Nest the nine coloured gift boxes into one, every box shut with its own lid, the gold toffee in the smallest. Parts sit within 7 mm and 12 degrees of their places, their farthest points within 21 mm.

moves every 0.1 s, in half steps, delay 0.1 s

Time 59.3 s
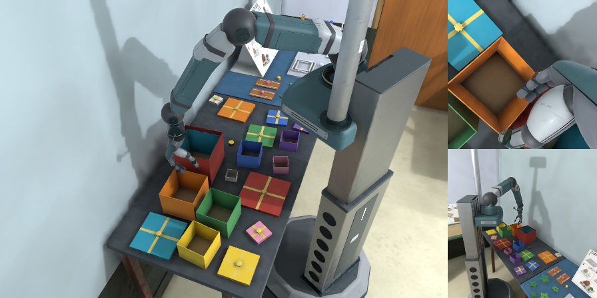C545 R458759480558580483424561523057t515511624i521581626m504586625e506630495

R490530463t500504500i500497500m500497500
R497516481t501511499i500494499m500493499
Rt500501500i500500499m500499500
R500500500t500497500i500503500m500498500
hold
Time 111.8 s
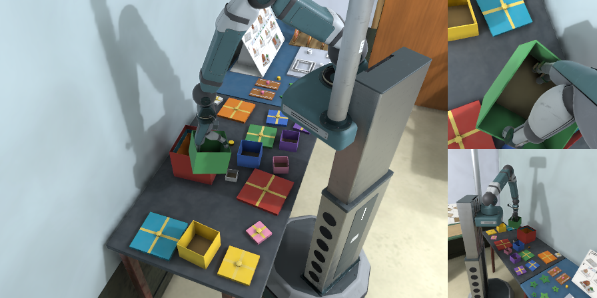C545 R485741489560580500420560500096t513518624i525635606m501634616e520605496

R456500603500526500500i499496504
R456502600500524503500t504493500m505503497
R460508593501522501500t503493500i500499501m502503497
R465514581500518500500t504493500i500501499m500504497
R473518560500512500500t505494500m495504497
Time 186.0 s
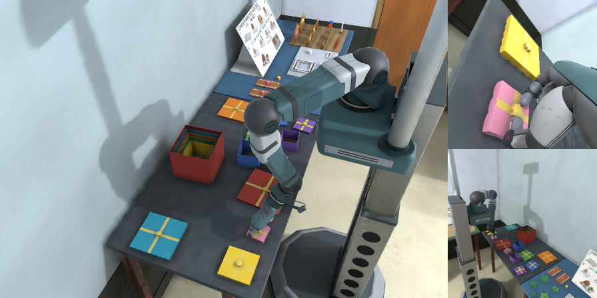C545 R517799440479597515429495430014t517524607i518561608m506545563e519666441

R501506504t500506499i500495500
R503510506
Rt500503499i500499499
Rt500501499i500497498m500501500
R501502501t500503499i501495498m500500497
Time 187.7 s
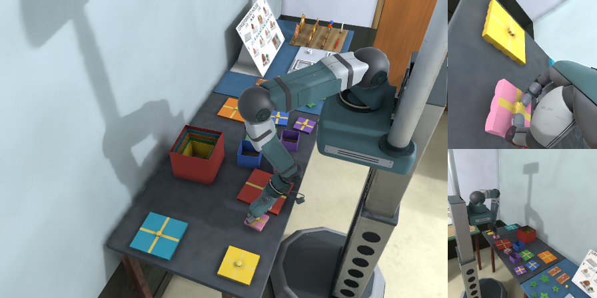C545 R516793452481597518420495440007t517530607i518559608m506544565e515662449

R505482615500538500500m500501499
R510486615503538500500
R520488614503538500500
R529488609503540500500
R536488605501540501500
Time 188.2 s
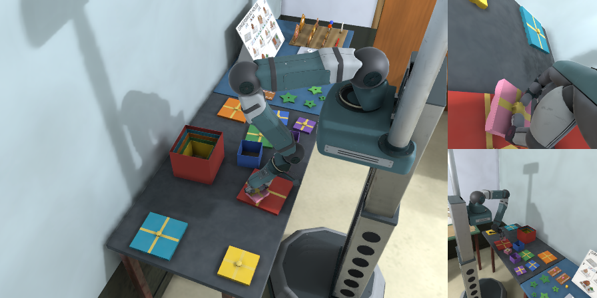C545 R520789480489597524404496471007t517530607i518559608m506545563e510661477

R545488600503540500500
R551488594501540499500
R557490589501540499500
R560494581503540500500
R563498575503538500500
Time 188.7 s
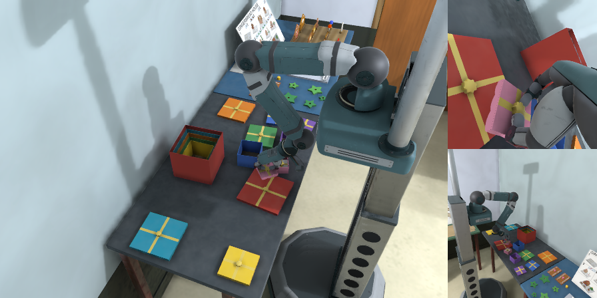C545 R532786504498596526400496507007t517530607i518559608m506545563e515662508

R559502565501536499500
R554508553501532499500
R542512540501524499500
R530512530501518499500
R516506515
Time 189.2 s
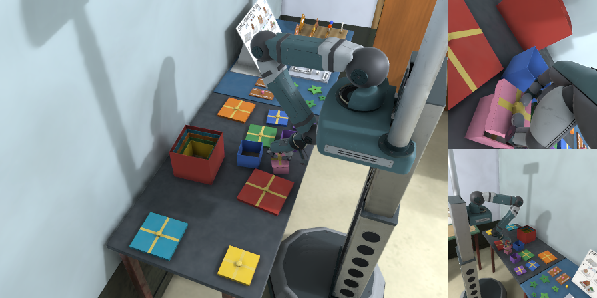C545 R546788518506596527406496533007t517530607i518559608m506545563e528667531

R507502505
hold
hold
R501500499504500504500
R503498497507502507500
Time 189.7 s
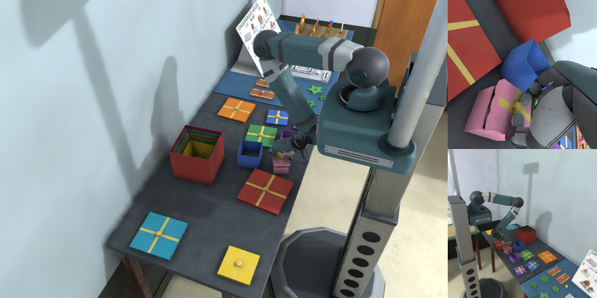C545 R547788519506596527407496536007t517530607i518559608m506545563e530668534

R503498497505502509500
R503500497507500507500
R501506499504500504500
R501510499
R500510500
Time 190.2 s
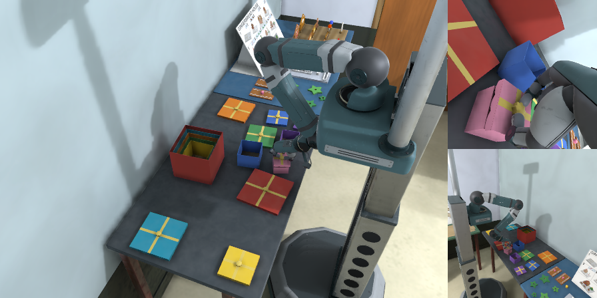C545 R548789519501595531407489536007t517530607i518559608m506545563e531673533

R499510501
R497508503
R494508505
R496508504
R497510503
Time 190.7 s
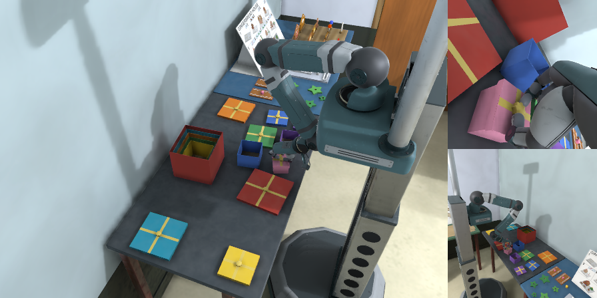C545 R547791520501595531407489536007t517530607i518559608m506545563e531675533

R500518500495500494500
R500526500489500488500
R500520500
hold
R501510499499500499500
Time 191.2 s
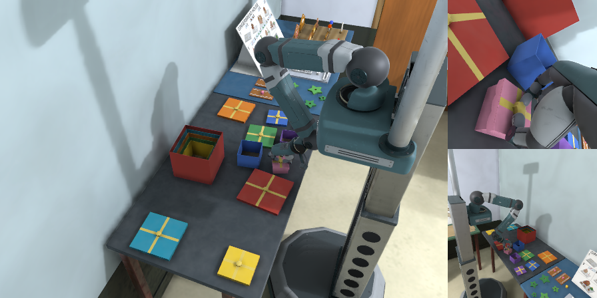C545 R547794519506596527407495537007t517530606i518559608m506545563e531673533

hold
hold
R501504499i501495499
R501500499t500501500i500498500
Rt500499500i500501500
Rt500496501i500503500
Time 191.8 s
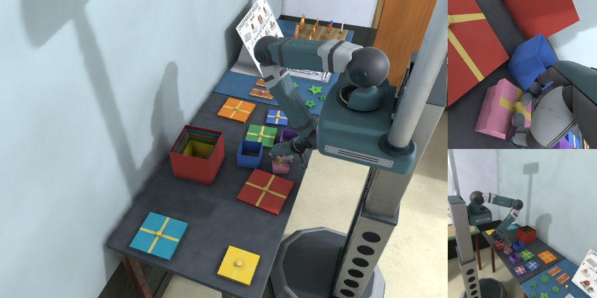C545 R547794519506596526407496537007t517530606i518559608m506545563e531673533

R501502501t499495500i499505499
hold
Rt500497500
Rt500497500i500501500
R500500500497506503500
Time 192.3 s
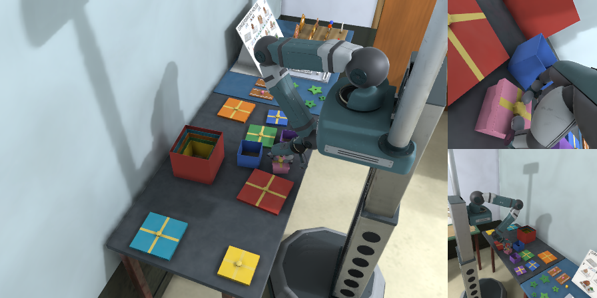C545 R547794519506596526407496537014t516526606i518564607m506545563e531673533

R500500500491514505500
R501498501487520509500
R501498501485526511500
R503498500482528513500t501502500i500502500m500499503
R503498500482530513500t501503501m500499507
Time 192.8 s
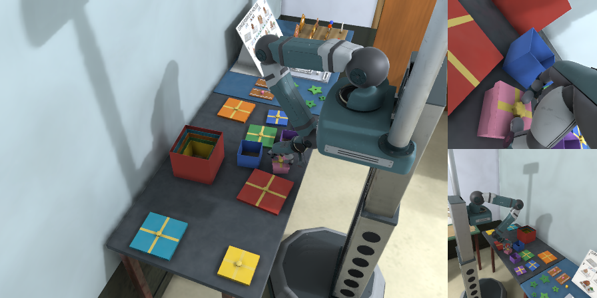C545 R547794519504598517413495549016t516524606i518564607m506545563e532672535

R501498501481530512500m500498508
R500498500484526512500m500499507
R500498500488520508500t500501500m500500505
R500498500491514505500i500501501
hold
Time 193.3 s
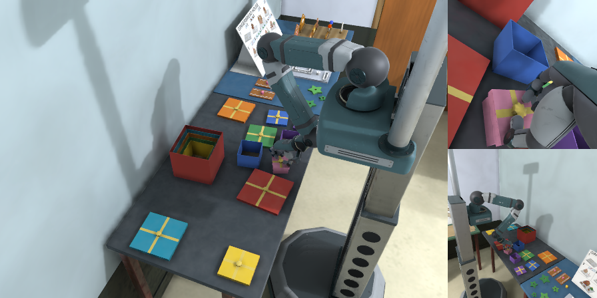C545 R547794519496600502428495569013t517526607i518566607m506543572e534672537

hold
R501504501t500502500i500498500
R500508500t500505500i500495500
R500506500i500495500
Ri500495500
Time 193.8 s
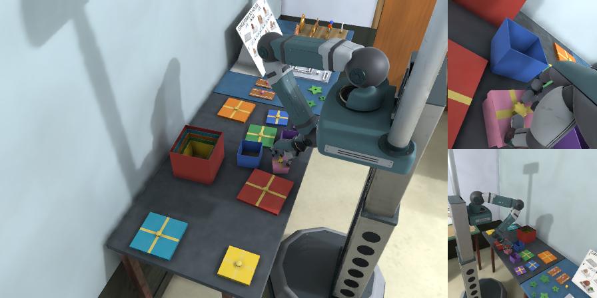C545 R547794519495600501430496572011t517528607i518565608m506543574e534672537

Rt500498500
Rt500499499i500498499
Rt501502498i501496497m500500497
Ri501497498
Rt501505499i501496499m500500497
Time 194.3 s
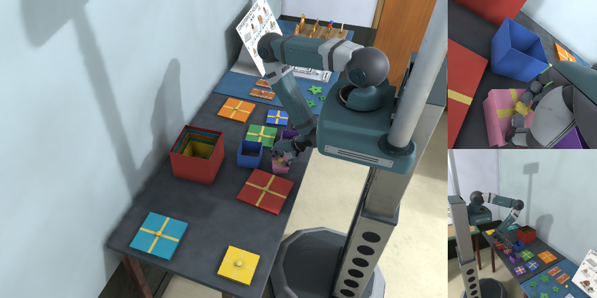C545 R547794519495600501430496572008t517529606i518562608m506543573e534672537

Rt500502500i500497500m500500497
Rt499501500i500498500m500500497
Ri500498499m500500497
R500498500504492496500
R501496499509482492500
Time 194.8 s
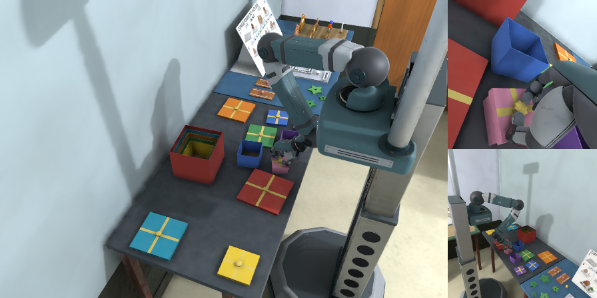C545 R547794519495600501430496572007t518531606i518562608m506543568e534672537

R501496499512478489500
R500498500513478491500
R499498501513478491500
R500500500512480492500
R500500500509486495500
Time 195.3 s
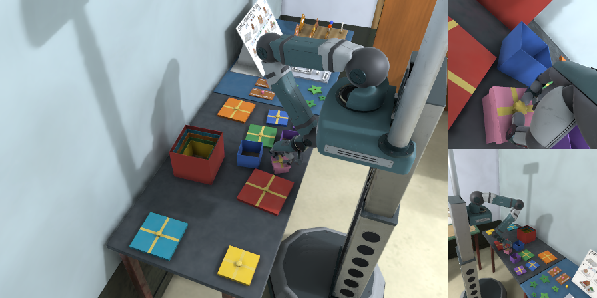C545 R547794519502599511418496558007t517531606i518562608m506543567e533671536

hold
hold
R500498500m500500501
R500496500i500499500m500500501
Rt500499500i500501500m500500499
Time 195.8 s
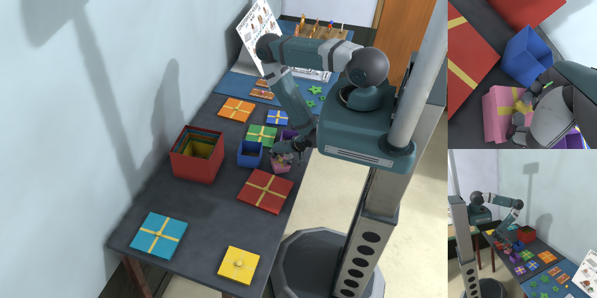C545 R547794519504599515415495552007t517531606i518562608m506543567e532672535

Rt500496500i500503500m500500499
R500500500t500495501i500504499
Rt500496500
Rt500499500m500500503
Rt500506499i500495500m500500507
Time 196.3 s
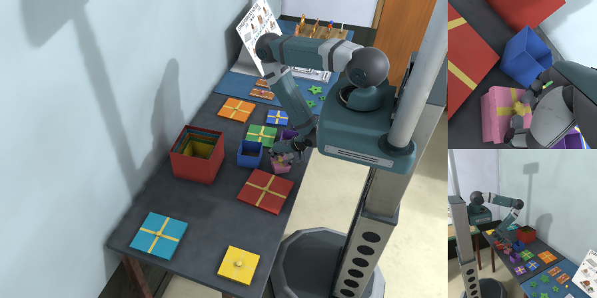C545 R547793519504599515415495552013t517526607i518566608m506543567e532671535

R499504501t500505499i500495500
R497504503t500505500
Rt500499500i500498500
Rt500500499i500498499
Rt501502498i501496498m500500497
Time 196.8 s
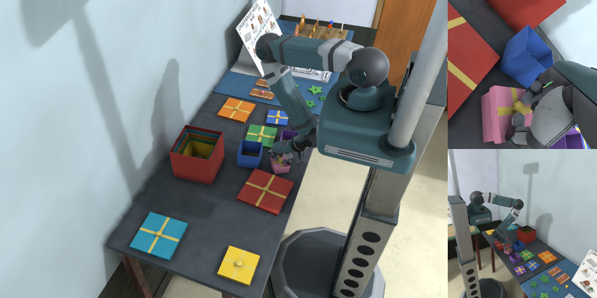C545 R547794519504599515415495552008t517530606i518562608m506543574e532671535

hold
Rt501504499i501496499m500500497
Rm500500497
Rm500500497
Ri500495498m500500497
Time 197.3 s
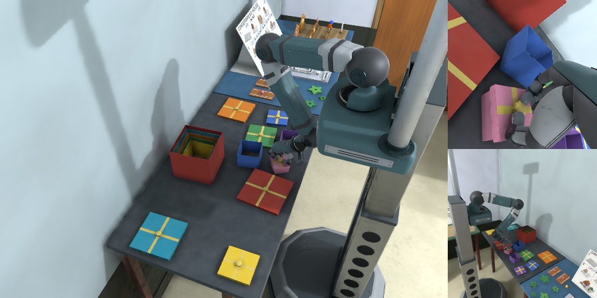C545 R547794519504599515415495552006t518531606i518562608m506543570e532671535

R501496501500502500500t499502499m500500497
R503484506500504500500
R506470516500506500500m500500497
R512454527500512500500
R518444543499518499500
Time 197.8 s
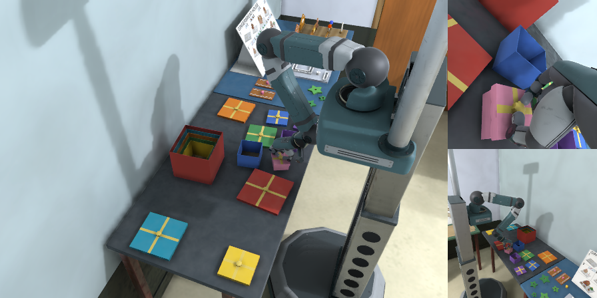C545 R548789521504599514417495555006t518531606i518561608m506543565e533668537

R526438558499524499500m500501498
R531442572500528500500
R536458584501530499500
R539478587501530499500
R536494581501526499500
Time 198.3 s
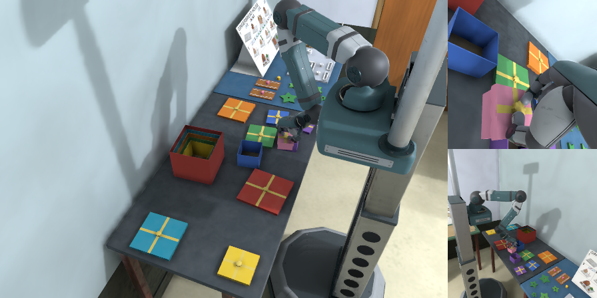C545 R555776539508599513432496573006t518531606i518561608m506544563e547649550

R531506567500520500500
R522512548499514499500
R514512530500508500500
R506506516
R504502504500502500500
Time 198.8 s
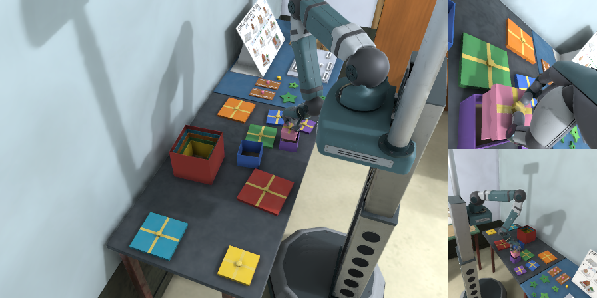C545 R561778552510599511443496582006t518531606i518561608m506544563e560645556

hold
hold
hold
R499500499502494496500
R497506497502490493500
R497520497502490493500
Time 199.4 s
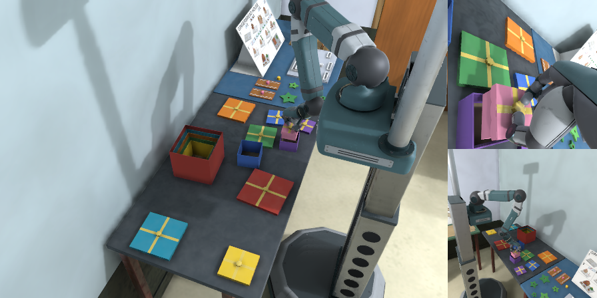C545 R561778552511599512443497582006t518531606i518561608m506544563e561645556

R499536499500492494500
R499544499500494497500
R500546500
R500538500
R500528500500500500500
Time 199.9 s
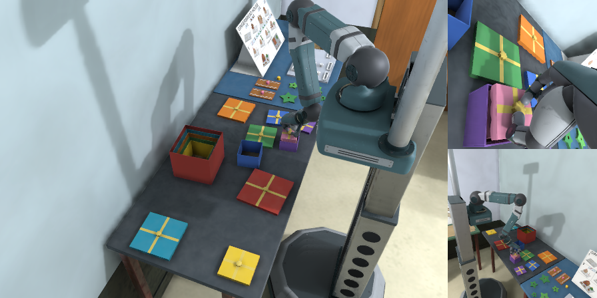C545 R561787552515598513437499578006t518531606i518561608m506544563e560654557

R500522500
R500520500
R500512500
hold
R501500499
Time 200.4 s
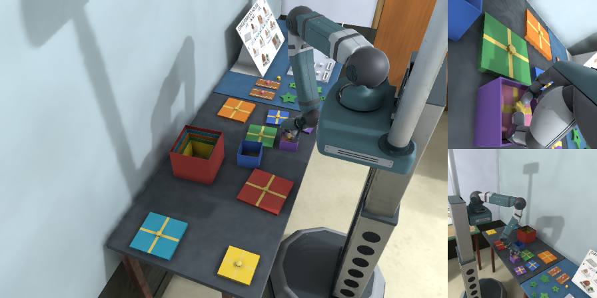C545 R561793552515598513437499578006t518532606i518561608m506544563e560660557

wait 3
Rt500501499i501497499
R500496500t501500500i500499500
R500488500t500498500i500502500
R500484500t499495500i499504499
R500488500
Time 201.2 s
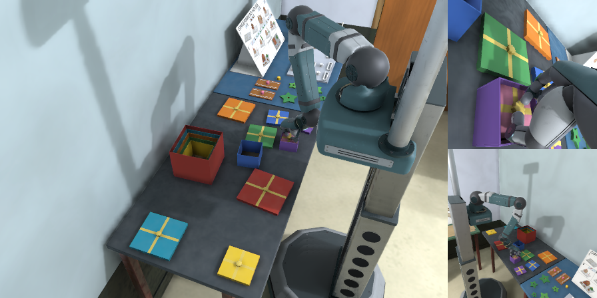C545 R561792552515598513437499578008t519531606i518562608m506544563e560659557

Rt499498500i499503500m500500502
Ri500502500m500499506
Rm500500506
R501498501t499494500i499506500m500500506
R505486509501502499500i499506500m500500506
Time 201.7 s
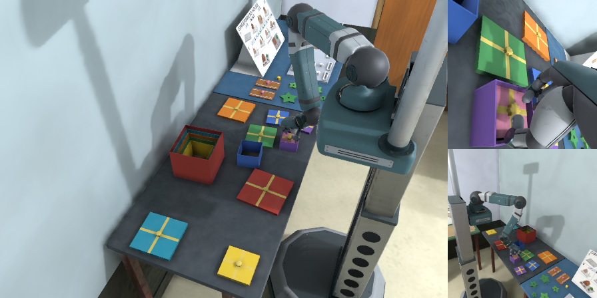C545 R561790552515598513437499578013t517527606i517567608m506544568e560657557

R513474518501504499500
R527476538503508497500
R544486560506512495500
R557500578507514493500
R564512585509514492500
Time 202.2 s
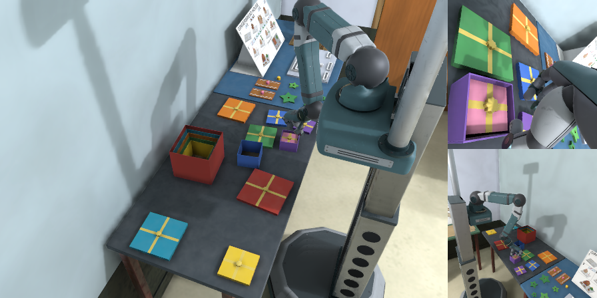C545 R566786559518597515442498581022t516521606i517572608m506544574e567652559

R560520581509512492500
R553522570507510493500m500500501
R543518556506506495500
R531512537503504494500
R518506519
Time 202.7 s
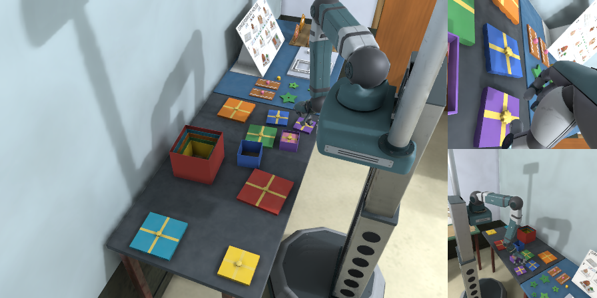C545 R580790579525595519450496586022t516521606i517572608m506543574e582654563

R507502507501500499500
hold
hold
R499518499t501505500i501495500
R500536497
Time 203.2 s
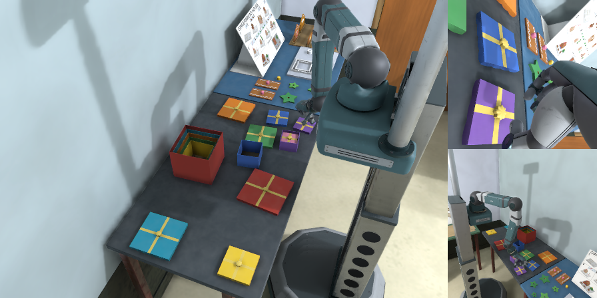C545 R582791582527594520450496587022t516521606i517572608m506544575e584655564

R500544500i501495500
R500540500i500495500
R500524500t500501500i500495500
Rt500501500i500495500
R500500500t500503500i500495500
